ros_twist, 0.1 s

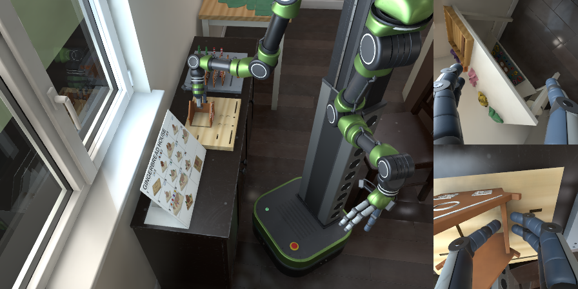R 330 -521 884, -10 -5 -99, -60 -80 10, 15, tips 0 -16 145, 12 16 146, -12 16 147. L 250 448 1099, 68 10 -73, -74 9 -67, 126, tips 0 75 145, 12 -74 147, -12 -74 147. Base. Camera 852 747 2161, -27 -59 -76, -88 47 -5

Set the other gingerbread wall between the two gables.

right_twist: {linear: {x: 0.000, y: 0.000, z: 0.000}, angular: {x: 0.00, y: 0.00, z: 0.00}}
right_gripper: {position: 0.015}
right_thumb: {thumb_x: 0.000, thumb_y: 0.000, thumb_z: 0.000}
right_index: {index_x: 0.000, index_y: 0.000, index_z: 0.000}
right_middle: {middle_x: 0.000, middle_y: 0.000, middle_z: 0.000}
left_twist: {linear: {x: 0.000, y: 0.000, z: 0.000}, angular: {x: 0.00, y: 0.00, z: 0.00}}
left_gripper: {position: 0.126}
left_thumb: {thumb_x: 0.000, thumb_y: 0.000, thumb_z: 0.000}
left_index: {index_x: 0.000, index_y: 0.000, index_z: 0.000}
left_middle: {middle_x: 0.000, middle_y: 0.000, middle_z: 0.000}
cmd_vel: {linear: {x: 0.000, y: 0.000}, angular: {z: 0.00}}
